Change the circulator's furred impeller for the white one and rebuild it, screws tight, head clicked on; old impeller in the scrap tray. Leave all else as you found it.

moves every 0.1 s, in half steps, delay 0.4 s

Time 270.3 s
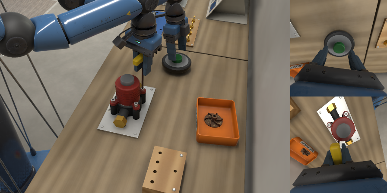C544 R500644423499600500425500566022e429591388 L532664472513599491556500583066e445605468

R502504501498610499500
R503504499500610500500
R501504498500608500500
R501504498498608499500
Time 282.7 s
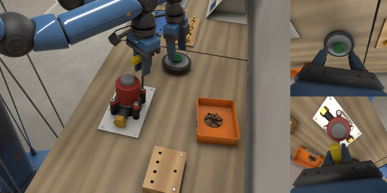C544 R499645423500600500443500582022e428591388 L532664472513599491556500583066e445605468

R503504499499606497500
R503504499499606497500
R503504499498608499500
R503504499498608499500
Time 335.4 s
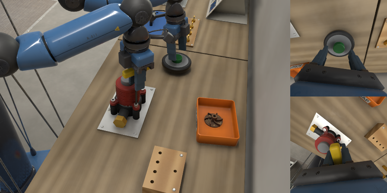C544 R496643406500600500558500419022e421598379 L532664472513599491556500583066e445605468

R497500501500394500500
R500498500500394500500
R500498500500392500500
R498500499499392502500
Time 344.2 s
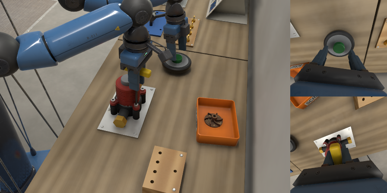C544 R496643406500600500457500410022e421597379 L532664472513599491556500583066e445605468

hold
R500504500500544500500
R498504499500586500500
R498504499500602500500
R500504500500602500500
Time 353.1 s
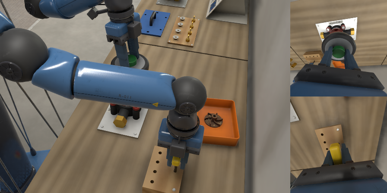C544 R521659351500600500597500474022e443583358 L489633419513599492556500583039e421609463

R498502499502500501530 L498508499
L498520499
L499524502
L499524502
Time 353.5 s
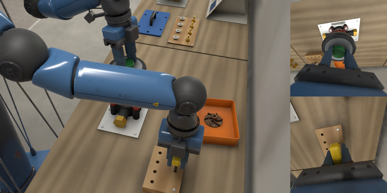C544 R521659352500600499597500474022e443583358 L488634417513599491556500583039e420609463

L499526502
R502498501 L497528501
L497532501
L499534502
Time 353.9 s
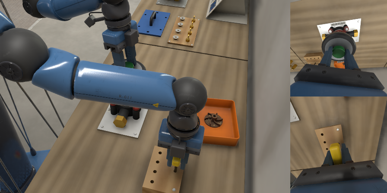C544 R521659351500600500597500474022e443582358 L488637417513599491556500583039e419609464

hold
R503500499
R503490499
R503478499
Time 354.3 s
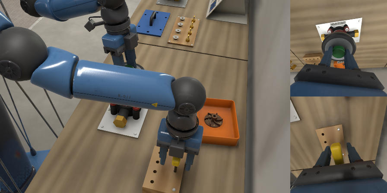C544 R520659352500600500597500474052e444582358 L488640417515598490556499583039e418609465

R504460500
R504444500
R503442499
R498452499
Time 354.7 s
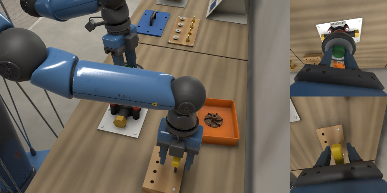C544 R520659352500600500597500474052e443583358 L488640417515598490556500583039e418609465

R484468500
R466482503
R441494505
R422500508
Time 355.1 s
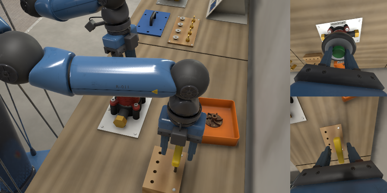C544 R520647352500600500597500474052e441584358 L488640417515598490556500583039e418609465

R414504508
R420504507
R437502505
R456502505
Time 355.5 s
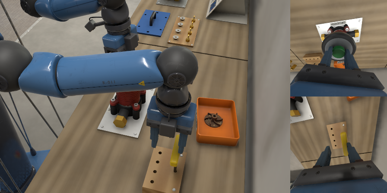C544 R512642352500600500597500474052e433591359 L488640417515598490556500583039e418609465

R477502503
R490504501
hold
R503502499
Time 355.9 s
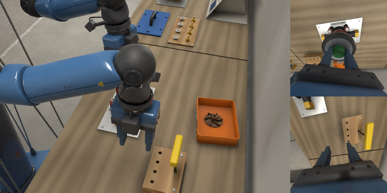C544 R495642354500600500597500474052e417601361 L488640417515598490556500583039e418609465

hold
hold
hold
hold
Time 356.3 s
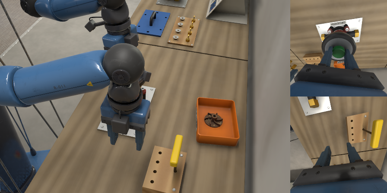C544 R491642354500600500597500474052e414602361 L488640417515598490556500583039e418609465

R507504500
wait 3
L497522501
L497516501
L497508501
L497502501
L497498501
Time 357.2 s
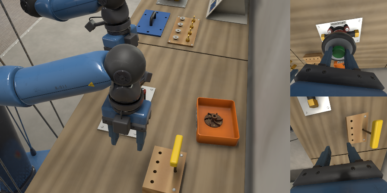C544 R491643354500600500597500474052e414602361 L488640417515598490556500583039e418609465

L497496501
hold
hold
L497496501502500501527
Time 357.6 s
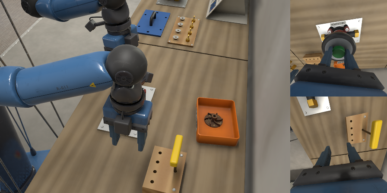C544 R492643354500600500597501474052e414602361 L488640417514599491556500583039e418609465

hold
hold
hold
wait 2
L502496501
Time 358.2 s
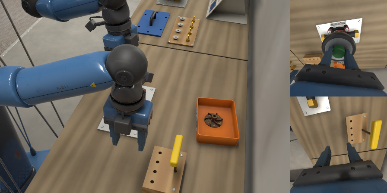C544 R492643354500600500597500474052e414602361 L488640417514599491556500583043e418609465

L500486500
R500500500 L500476500
L497470501498500499500
L494466503496500495500
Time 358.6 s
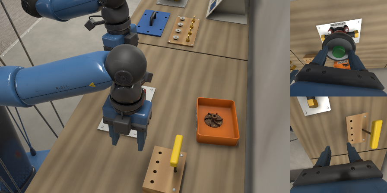C544 R491643354500600500597500474052e414602361 L488639417513599491556500583066e418609465

L488462509493500489500
L484460512490500485500
L484458512488500484500
L485464510490500485500
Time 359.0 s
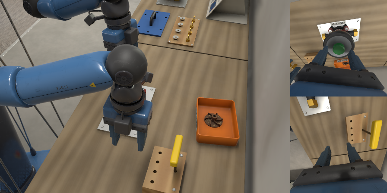C544 R492643354500600500597500474052e414602361 L488635417514599491556500583066e420609464

L488474509493500489500
L493484505495500493500
L497490501
L497496501498500499500
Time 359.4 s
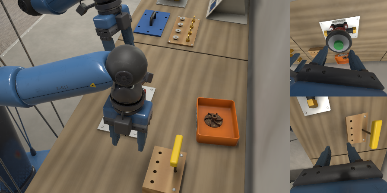C544 R492643354500600500597500474052e414602361 L485626419523596484556500583066e414609468

hold
hold
L500500500
hold
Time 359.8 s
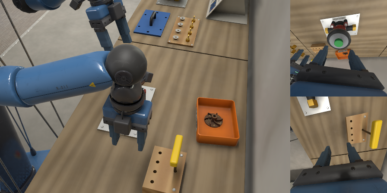C544 R492643354500600500597500474052e414602361 L483622420529594480556500583066e410608470

hold
hold
hold
hold
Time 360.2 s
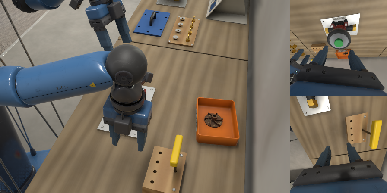C544 R492643354500600500597500474052e414602361 L483621421530593480556500583066e409608471

hold
hold
hold
hold
